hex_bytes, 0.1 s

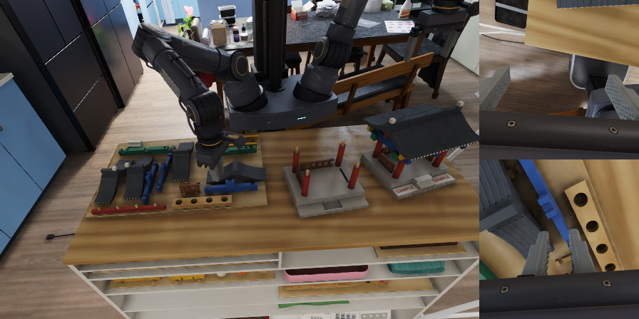R -108 561 550, 0 100 0, -35 0 -94, 22. L 537 363 809, 0 100 0, -99 0 -14, 110. Base. Camera 650, -5 68 73, 100 8 0

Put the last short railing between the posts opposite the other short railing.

75C830805802802719CCB800800800800800800000800800800
